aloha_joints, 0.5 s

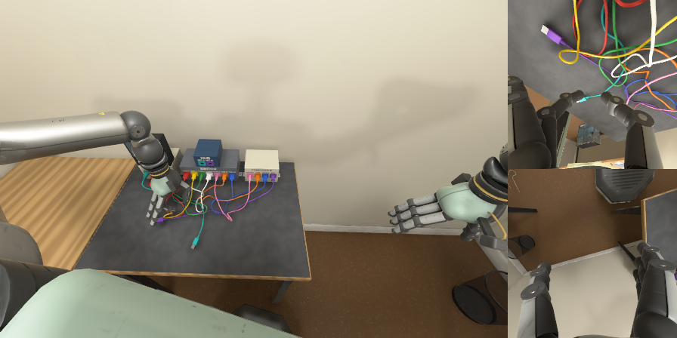R joints 145 57 -140 125 -74 21 59, 424 -330 276, 0 0 -100, 0 100 0, 126, tips 0 -75 145, 23 74 147, 0 74 147, -23 74 147. L joints 97 71 -114 109 -73 9 -84, 413 372 107, -12 -17 -98, 85 -52 -1, 25, tips 0 22 145, 23 -101 131, 0 -21 147, -23 -102 129. Torso joints 798. Base. Camera 131 21 701, 64 17 -75, 25 -97 0
[1.696, 1.242, -1.984, 1.903, -1.270, 0.153, -1.471, 0.20, 0.000, 0.022, 0.145, 0.023, -0.101, 0.131, 0.000, -0.021, 0.147, -0.023, -0.102, 0.129, 2.526, 0.994, -2.450, 2.189, -1.283, 0.364, 1.030, 1.00, 0.000, -0.075, 0.145, 0.023, 0.074, 0.147, 0.000, 0.074, 0.147, -0.023, 0.074, 0.147, 0.798, 0.000, 0.000, 0.000]

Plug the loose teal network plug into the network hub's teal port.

[1.664, 1.162, -2.001, 1.992, -1.289, 0.086, -1.785, 0.20, 0.000, 0.022, 0.145, 0.023, -0.103, 0.128, 0.000, -0.020, 0.147, -0.023, -0.102, 0.129, 2.526, 0.995, -2.450, 2.189, -1.284, 0.364, 1.029, 1.00, 0.000, -0.075, 0.145, 0.023, 0.074, 0.147, 0.000, 0.074, 0.147, -0.023, 0.074, 0.147, 0.798, 0.000, 0.000, 0.000]
